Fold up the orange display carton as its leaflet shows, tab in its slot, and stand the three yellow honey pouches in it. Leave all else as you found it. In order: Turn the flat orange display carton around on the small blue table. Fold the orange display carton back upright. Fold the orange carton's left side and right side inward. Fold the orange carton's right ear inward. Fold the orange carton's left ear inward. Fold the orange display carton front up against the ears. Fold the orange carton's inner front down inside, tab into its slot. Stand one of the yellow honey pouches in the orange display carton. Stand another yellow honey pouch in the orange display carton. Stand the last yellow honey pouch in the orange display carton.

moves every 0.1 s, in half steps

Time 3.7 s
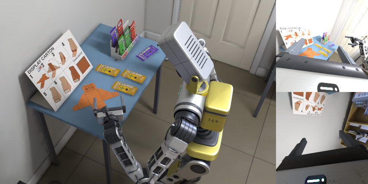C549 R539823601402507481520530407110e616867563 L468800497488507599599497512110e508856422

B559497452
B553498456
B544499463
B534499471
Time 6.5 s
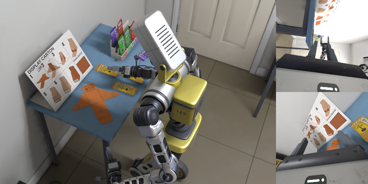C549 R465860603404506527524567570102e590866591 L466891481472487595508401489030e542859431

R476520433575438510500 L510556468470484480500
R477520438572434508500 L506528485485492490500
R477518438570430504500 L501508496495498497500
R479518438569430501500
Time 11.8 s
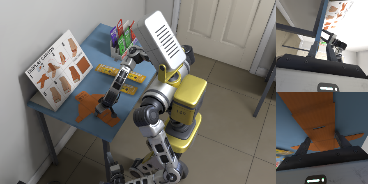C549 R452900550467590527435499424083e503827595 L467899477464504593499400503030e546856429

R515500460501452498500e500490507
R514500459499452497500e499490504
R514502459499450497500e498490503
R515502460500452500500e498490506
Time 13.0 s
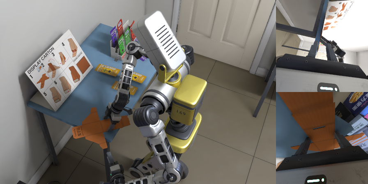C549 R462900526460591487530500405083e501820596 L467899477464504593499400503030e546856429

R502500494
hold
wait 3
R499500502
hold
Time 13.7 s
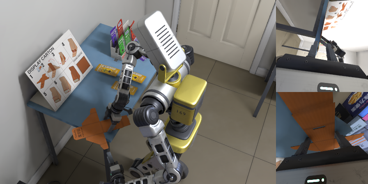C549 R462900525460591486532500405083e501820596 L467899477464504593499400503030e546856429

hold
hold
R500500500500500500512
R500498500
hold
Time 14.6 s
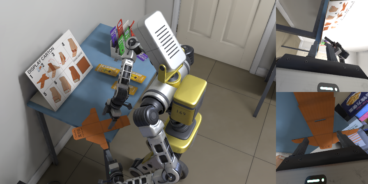C549 R462889527461590483540500408095e501814599 L465900481464503593499400503030e545857430

R494414527499442502500 L477508548
R493434532497432501500e524406543 L480508544
R493448529497436501500 L484504542
R492454526497442501500 L486500539
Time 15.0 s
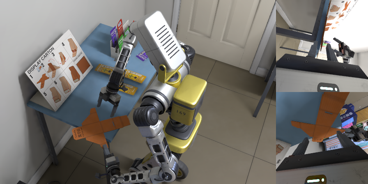C549 R460875533472590466577500437095e505795608 L461901491464503593499400503030e542861433

R490458522497444501500 L489500534
R488458518496442502500e520526528 L490500529
R485456514496440502500e514552522 L489500527
R480454511497434501500e499544502 L493500522
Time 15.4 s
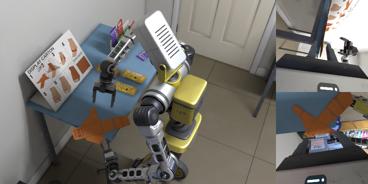C549 R458867537486589456595500469095e510798614 L459901497464503593499400503030e540863436

R474450506496428499500 L495500518
R471450500494432501500
R475458498494440501500 L499500502
R481468499497456501500
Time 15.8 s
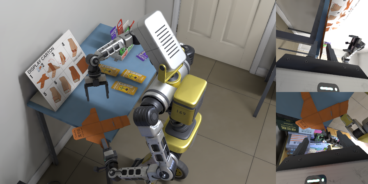C549 R451855537512587452597499523095e504802607 L458901499464503593499400503030e540864437

R488480499497470501500
R493490500499484502500
hold
hold
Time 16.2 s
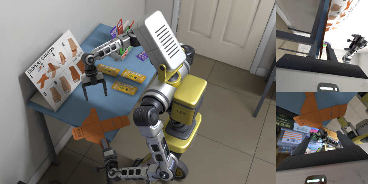C549 R450854537516586452595500533095e502802603 L458901499464504593499400503030e540863437

R500500500500502500460 L500500500500500500470
R500500500500502500460 L499500497
R500500500500500500460 L498500496500502500500
R500500500500500500473 L498502496
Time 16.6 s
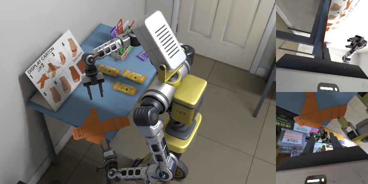C549 R450854537516586452595500532049e502802603 L458901499465503594499400503002e539863436

L498500499498500503500
L500498500494500520500
L502494501489500538500
L503490499481500557500e516506526
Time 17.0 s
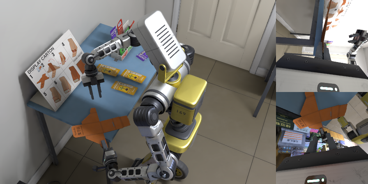C549 R450854537516586452595500532032e502802603 L458900498465502594514401508002e540864438

L504488501474498570500
L505490503474500574500
L506490502474500577500
L508492503474500577500
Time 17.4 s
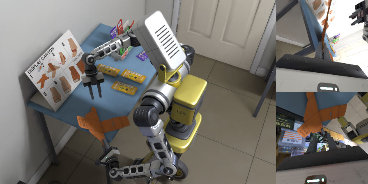C549 R450854537516586452595500532032e502802603 L459897499464499593568431526002e543865444

R501502496 L509494504474500577500
R509504470 L509496504474500577500
R519508440 L509496504474500574500
R522510428 L509498504476498564500
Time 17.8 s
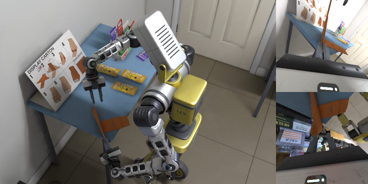C549 R452854531516586452595500532032e501802601 L461896499465497594591477534002e545866449

R521514430 L508500503483498549500
R517528446 L503502502491500528500e499500497
R513540463
R508536474
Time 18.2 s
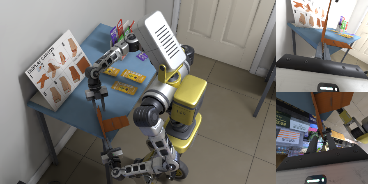C549 R456860518516586452595500532032e498805595 L462896500465496594594502535002e546866450

R506526485
R503512492
hold
hold
hold
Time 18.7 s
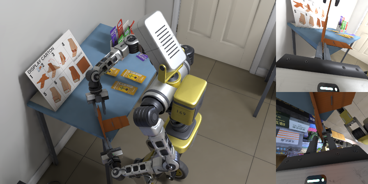C549 R457864516516586452595500532032e498807594 L462896500465496594594502535002e546866450

R500500500500500500468 L500500500498500499540
L500500500498500499540
L500500500500500500540
L500500500500500500540
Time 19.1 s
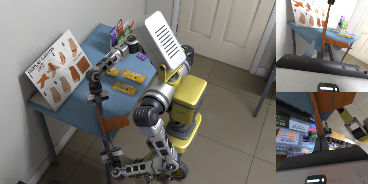C549 R457864516516586452595500532001e498807594 L462896500465496594594501535058e546866449

L500500500500500500540
L500500500500500500528
hold
hold
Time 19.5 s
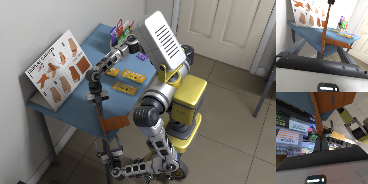C549 R457864516516586452595500532001e498807594 L462896500465496594594501535110e546866449

L501482488492504497500
L501452470477512491500
L495440465465526491500
L484446477460542495500
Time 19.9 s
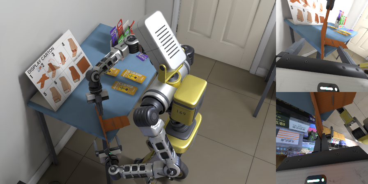C549 R457863516516586452595500532001e498807594 L462888495475512596597502525110e545862437

L470464494462556499500
L461484512467564502500e335502436
R499502502 L454498522471566504500e321500472
R499504502 L451502522472566505500e317488499
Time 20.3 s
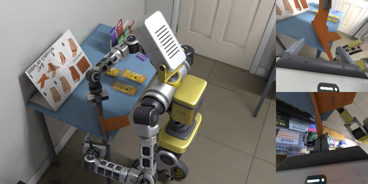C549 R457864516516586452595500532001e498807594 L454883497519537591598504478110e512861423

R499506502 L456506526476568508500e329482527
L463508533478568507500e348484556
R500502500 L476512546483566508500e367482579
L491516564490568508500e382472589
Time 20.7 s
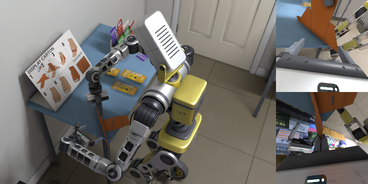C549 R457864516516586452595500532001e498807594 L446885504557552563574500433110e478857434

L507520575497568505500e398466597
L522522578500562500500e420468600
L540522569503548495500e449476582
L566518552505526489500e484496542
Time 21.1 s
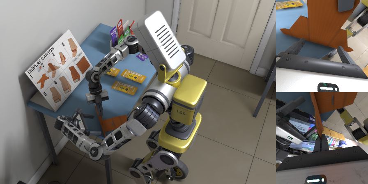C549 R457864516516586452595500532001e498807594 L450889518578553534540500408110e460851454

L578514538506510485500
L579512530505504482500
R492500497499500504500 L572510525507502483500
R491502499 L557508519506498487500
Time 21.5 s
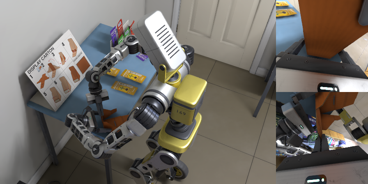C549 R457865516518586453595498532002e498807593 L466893526587541529531500405110e464855457

L535502512503498492500
hold
R498504499
hold
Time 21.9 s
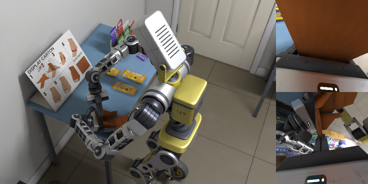C549 R457865516517586453595499532001e498807593 L471893528588538530532500405110e466856456

hold
L500502500500500500490
L500502500500500500490
L500500500500500500490
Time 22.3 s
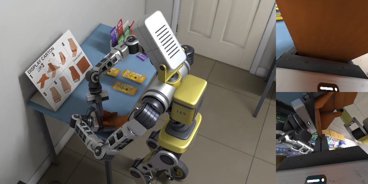C549 R457865516517586453595499532001e498807593 L471893528588538530532500405091e466857456

L500500500500500500490
L500500500500500500490
hold
hold
hold
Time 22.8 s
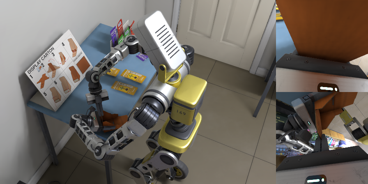C549 R457865516517586453595499532001e498807593 L471893528588538530532500405083e466857456

hold
hold
R500500500500500500500
hold
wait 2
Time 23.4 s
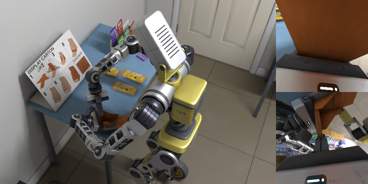C549 R457864516517586453595499532001e497807593 L471893528588538530532500405083e466857456

R500500500499500502530
hold
R500500500500500500500
hold
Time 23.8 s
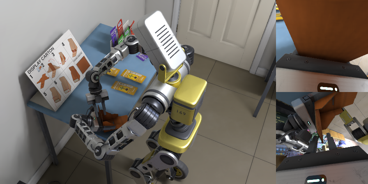C549 R457865516517586452595499532031e498807594 L471893528588538530532500405083e466857456

R498492506501500503500
R495464528502496508500
R501448552503488517500
R526470566510470536500
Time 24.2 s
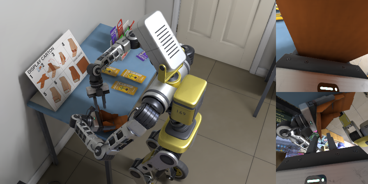C549 R458857524511589455592508538031e500803599 L471893528588538530532500405083e466857456

R547506573513456552500
R555530569515448556500
R549548555518448551500
R539570531520450538500
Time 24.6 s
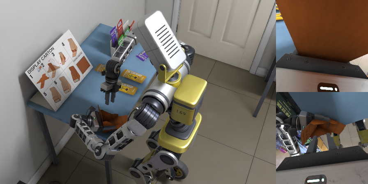C549 R468865537488594467562533571031e511800615 L471893528588538530532500405083e466857456

R530588516524452526500
R525596510524454521500e487524484
R522592507521460519500
R515584506514474512500
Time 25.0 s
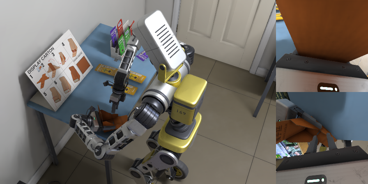C549 R474886539483596478531527591031e510805613 L471893528588538530532500405083e466856456

R508572503508488506500
R502554501503496502500
R500534500
R500516500
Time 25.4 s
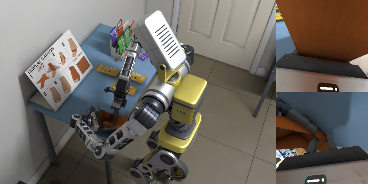C549 R474896540482596480527525593031e509812611 L471893528588538530532500405083e466856456

hold
R500500500
hold
R501500498498504499482
R501500496497514498500
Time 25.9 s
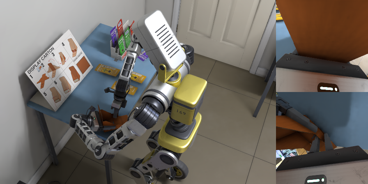C549 R474896539482596479528526592017e509813611 L471893528588538530532500405084e466856456

R502502494496530492500
R501500488491550489500
R500502483488566485500
R495502482487574484500
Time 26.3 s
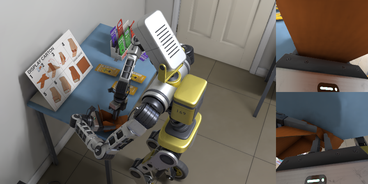C549 R474896535482596479564528571014e509817610 L471893528588538529532500405084e466856457

R491502482487578484500
R486502485485580483500e499528487
R485502487485576483500
R482500490486570485497
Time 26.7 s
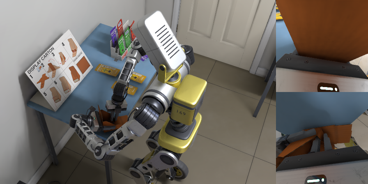C549 R471896532482596480593523528013e509824607 L471893528588538529532500405084e466857456

R486500493489558488500
R491500496493540493500
R496500499495520497500
R498500499
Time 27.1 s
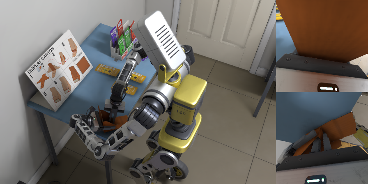C549 R469896531482596479598518495011e510827606 L471893528588538530532500405083e466857456

R500500500500500500500
R500500500500498500503
R500500500
hold
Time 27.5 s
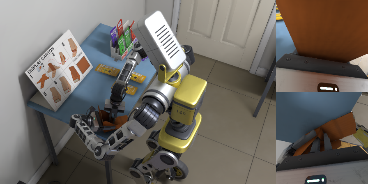C549 R469896531482596479598517496014e510828606 L471893528588538530532500405083e466857456

R500488500500500500517
R500460500500502500500
R506442495498514499500
R527452475493538493500
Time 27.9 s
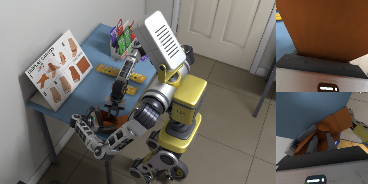C549 R470889531481596479598517491031e510825607 L471893528588538530532500405083e466857456

R543476459490560486500
R548498450487572484500
R542518456487564487500
R524538475493538493500
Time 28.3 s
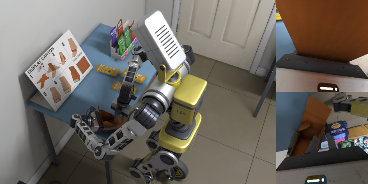C549 R480889521482596479583504444031e510832602 L471893528588538530532500405083e466857456

R511546491498516496500
R504540498
R500526500
R500512500
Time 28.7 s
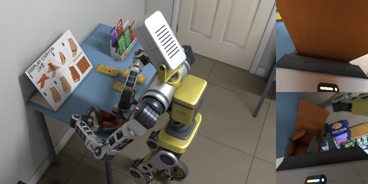C549 R481896520482596480580503441031e512837600 L471893528588538530532500405083e466857456

hold
hold
R497500505502486504482
R494500508505470506500
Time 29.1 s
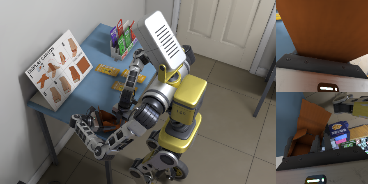C549 R480896521481596480584505447013e512836601 L471893528588538530532500405084e466857456

R492500512508452510500
R488500514513434513500
R483500515514424515500
R480500511513422516500
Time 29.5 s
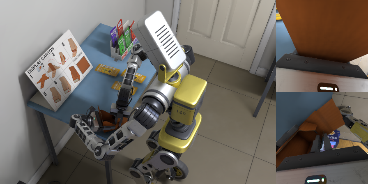C549 R477896524482596479598517494013e509829602 L471893528588538530532500405083e466857456

R478500507515422517500
R476500503515422517500
R479498498513428516500
R483498496511440512500
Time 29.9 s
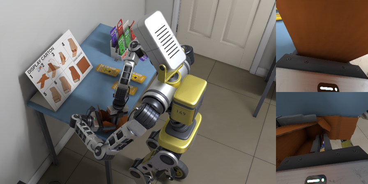C549 R473896524482596479583527549013e505822601 L471893528588538530532500405083e466857456

R489500498509458508500e486478488
R494500498504476505500e492484494
R498500499501488503500
hold
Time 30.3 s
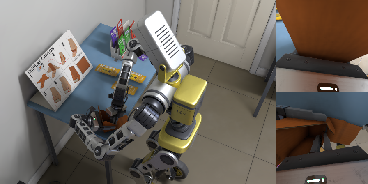C549 R472896524482596479573528563013e503818600 L471893528588538530532500405083e466857456

hold
hold
R500478500500504500515
R504456501499510497500
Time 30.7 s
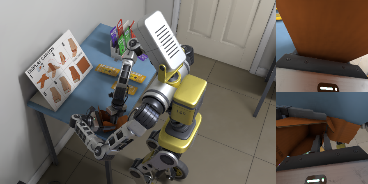C549 R472894524482596479574528562013e503818600 L471893528588538530532500405083e466857456

R517446507496520495500
R537448510490530493500
R571468509466532494500
R595492509446530497500
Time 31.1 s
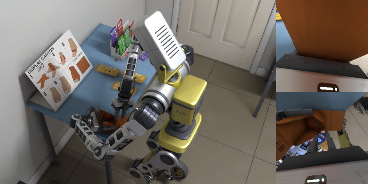C549 R480884525481594471585530543028e508816609 L471893528588537530532500405083e466857456

R600516517447516510500 L500498500501500498500
R587534521462500525500 L498496499501500496500
R573550518474492531500 L498496499503500492500
R558562515481494528500e636568524 L497492501505500489500
